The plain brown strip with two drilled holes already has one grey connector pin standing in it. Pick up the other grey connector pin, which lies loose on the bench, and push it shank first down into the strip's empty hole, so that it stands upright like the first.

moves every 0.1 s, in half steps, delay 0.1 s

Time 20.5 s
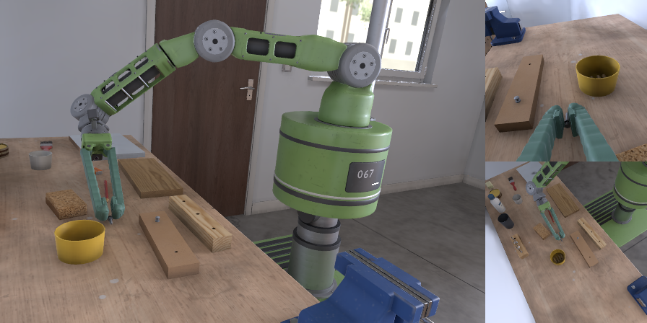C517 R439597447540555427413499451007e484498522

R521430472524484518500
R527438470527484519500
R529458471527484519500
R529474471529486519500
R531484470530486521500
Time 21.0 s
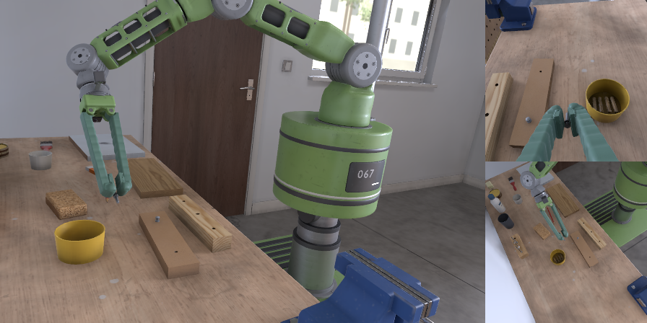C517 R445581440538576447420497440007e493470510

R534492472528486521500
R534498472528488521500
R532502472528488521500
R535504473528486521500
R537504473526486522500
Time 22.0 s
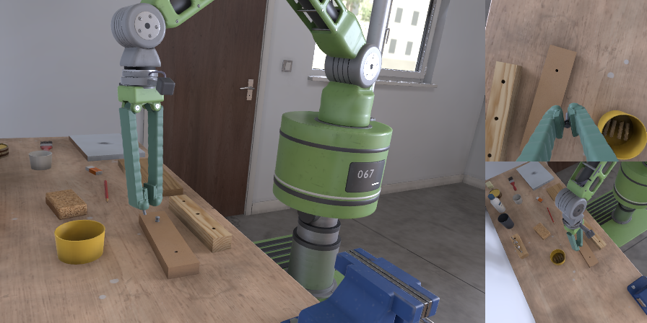C517 R464580424506600499438502422007e521450482

R540508476523488525500
R539512478521486526500
R537516479519486527500
R534522482519486527500
R528526485518488523500
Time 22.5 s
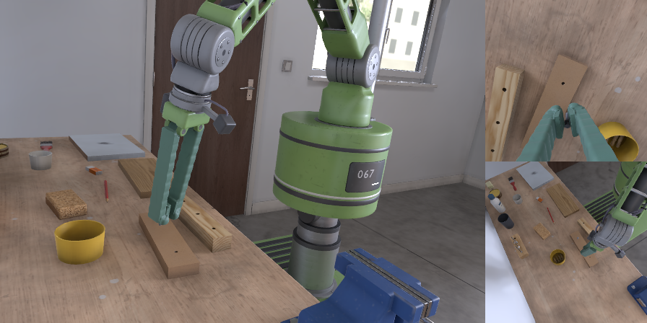C517 R475583418480596518447505415007e537449469

R523524487514490520500
R517520493510494513500
R511516496506496509500
R504510499504498505500
R500502500
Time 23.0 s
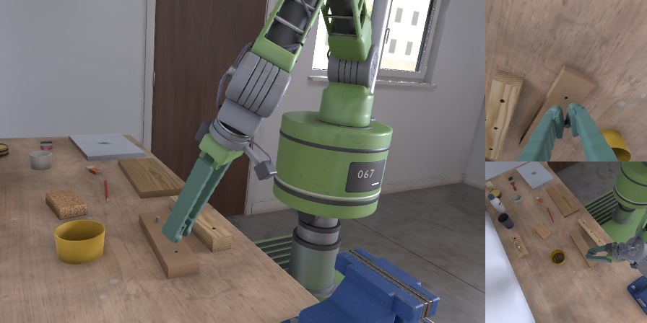C517 R480589415463589527453507412007e545455460

hold
hold
R502514499499500498500
R503526501
R502524499497498499500
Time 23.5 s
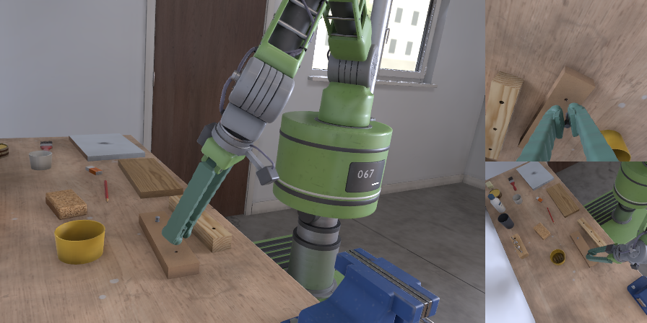C517 R481590415462588527454508412007e545456459

R500514500
R501506502
R500506500
hold
hold
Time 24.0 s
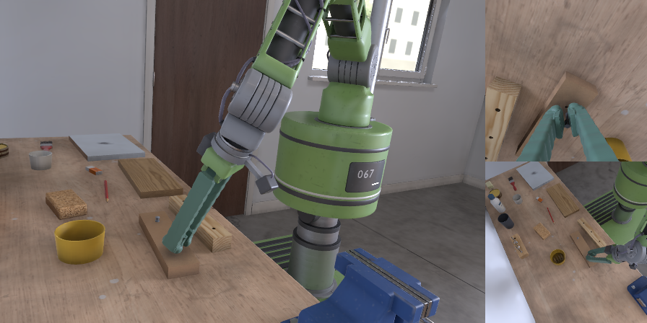C517 R481594415462589526454507411007e545458458

R500502500500500500514
hold
hold
hold
hold
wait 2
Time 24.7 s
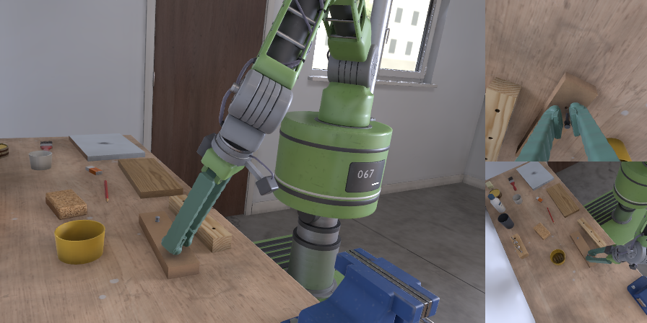C517 R481595415462589526454507411016e545458458

hold
hold
hold
hold
R493496505497500499500
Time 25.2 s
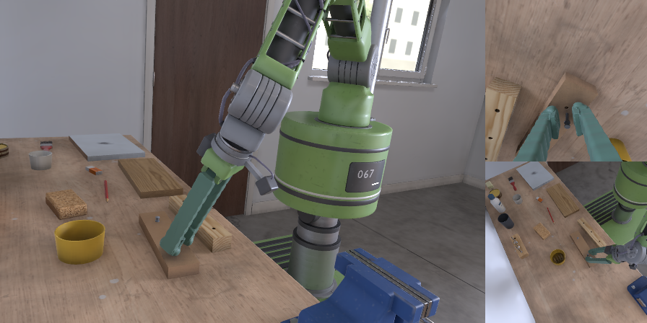C517 R481595415462589526454507411021e545458458

R484490508493502498500
R480488510490502497500
R482488509490500497500
R486492508493500498500
R491496506495500498500
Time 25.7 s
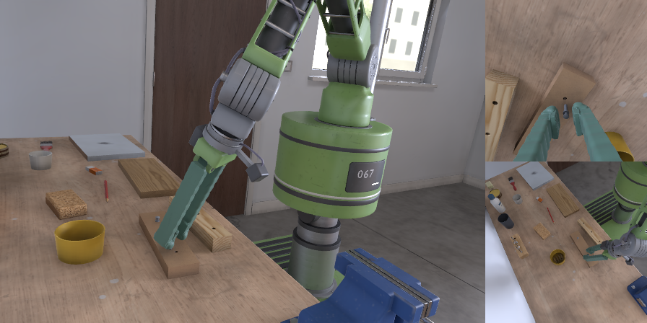C517 R477592417464591521454502411021e542453463

R496498500
hold
hold
R501500502501500502479
hold
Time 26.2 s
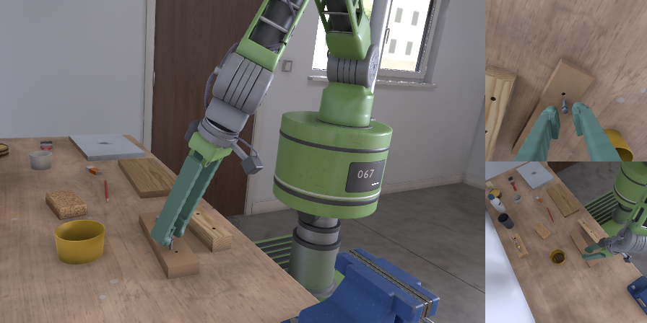C517 R476592417464592519454500411021e541452464

hold
hold
hold
hold
hold
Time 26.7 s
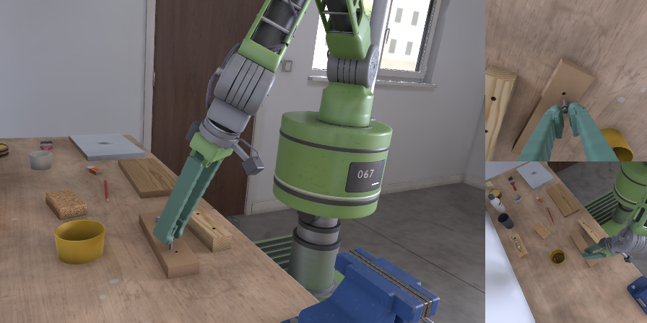C517 R476592417464591519454500411008e542452464

hold
hold
hold
R499498498500500494500
R501496497500500489500
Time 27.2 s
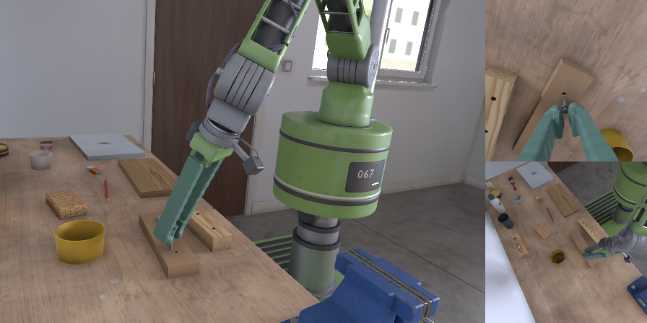C517 R476592417464592519454500411007e542452464

R504496499495500481500
R506500498489500477500
R505502496487500477500
R507504495491500482500
R505504496496500489500
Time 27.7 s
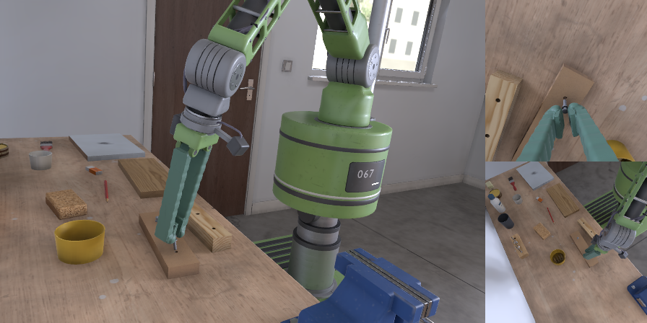C517 R477591417481598512454502411007e536451468

R502504499499500496500
hold
hold
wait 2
R499502498
hold
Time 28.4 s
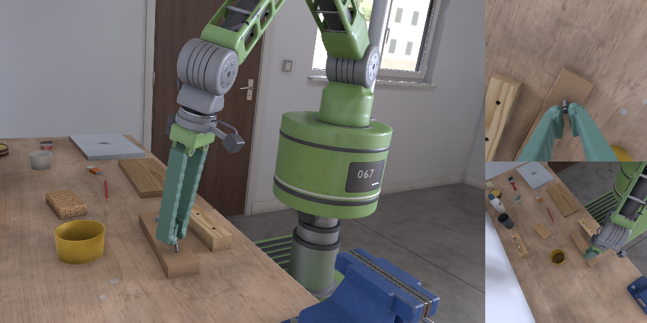C517 R478592416484598511454502411007e535451469

R500502500
R499502503
hold
R498500501501500504500
R500500500503500507500
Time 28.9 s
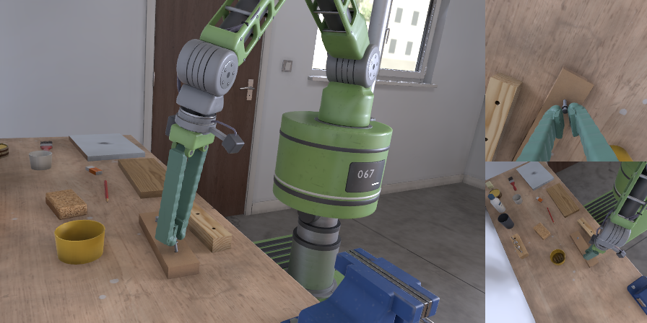C517 R477592416484598511454502411007e534451469

R504500499506500510500
R503498497507500512500
R503498497507500512500
R504498499507500512500
R502500499505500513500
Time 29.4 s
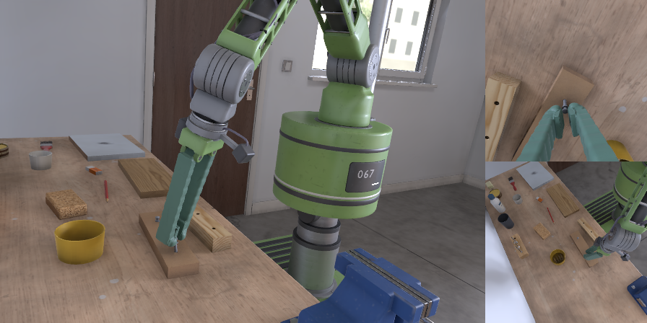C517 R478592416475596516454503411008e538452466

R501500497504500509500
hold
R500500500501500502500
hold
hold
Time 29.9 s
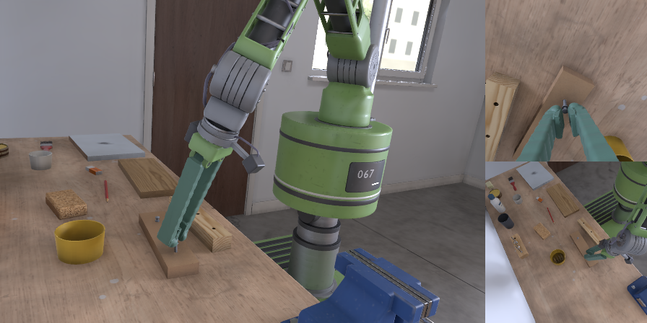C517 R478592416469593519454502411008e541453464

R500500500
R500502500501500502500
R502506499501500504500
R502508499503500503500
R502508499503500503500
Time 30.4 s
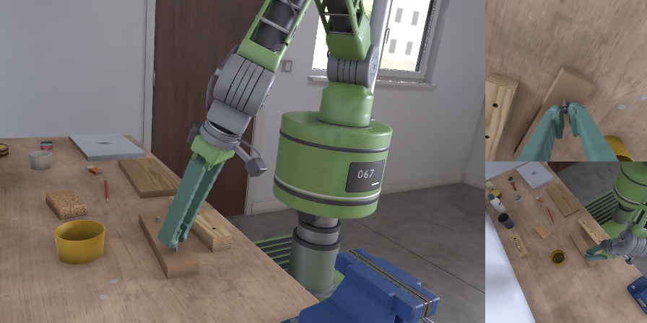C517 R478593416467592519454502411008e542453463

R502510499501500504500
R502510499501500504500
R500510500
R500510500
R500508500
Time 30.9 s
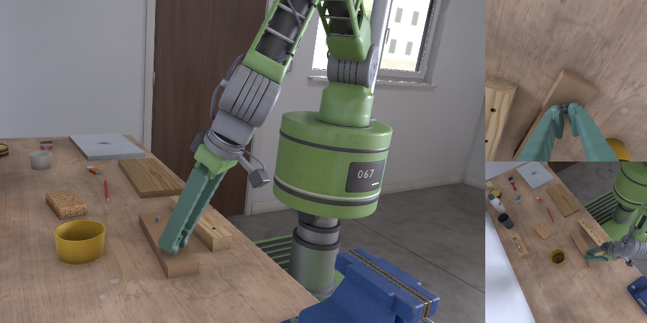C517 R479596415465591521454503411008e542455461

R500508500
hold
hold
R500502500500500500513
R500500500
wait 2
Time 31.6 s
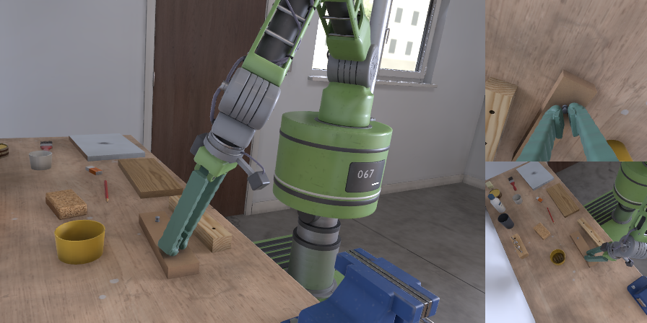C517 R479596415465591521454503411008e542456461

hold
hold
hold
hold
R498488501500500500540
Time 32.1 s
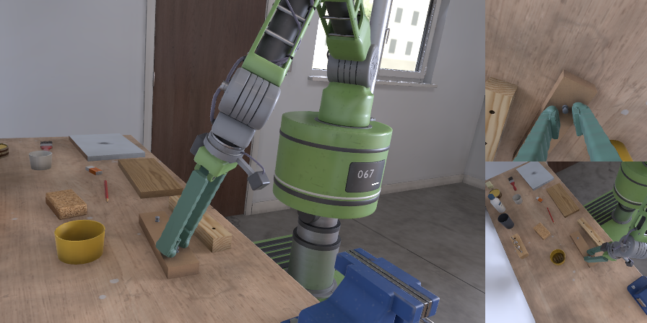C517 R479596415465591521454503411021e542456461

R500472500500500500540
R507448497500500500538
R514426492
R519410488
R523406489
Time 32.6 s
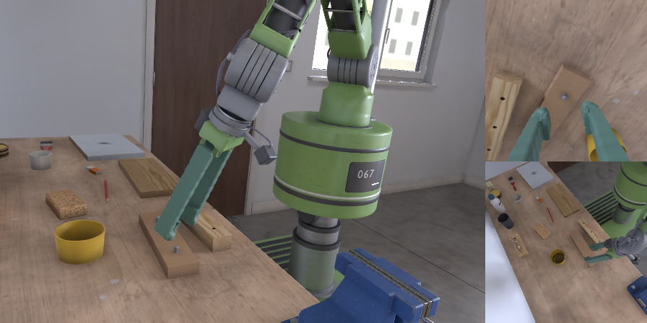C517 R481583414464591521454502411055e545449464

R520412490
R516426492
R507458495
R501486497
R499500498
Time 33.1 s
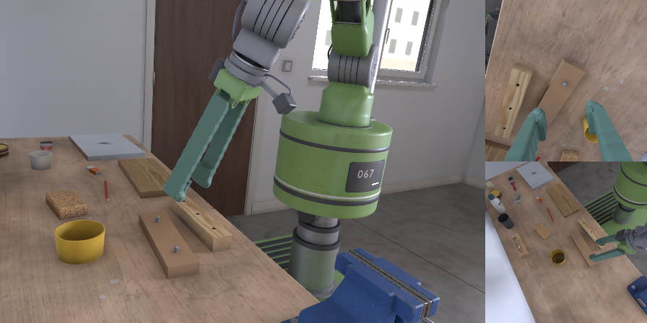C517 R485564412465591521454502411063e551439469

hold
hold
R500500500
hold
hold
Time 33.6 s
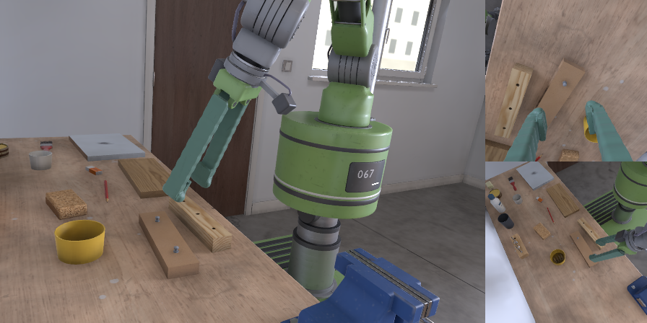C517 R485565412465591521454503411063e551440469

hold
hold
hold
hold
hold
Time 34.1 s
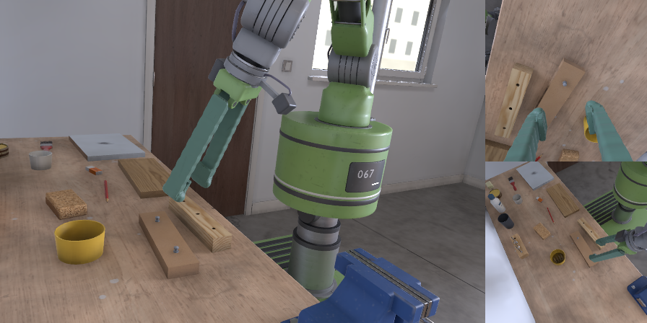C517 R485565412465591521454503411063e551440469

done
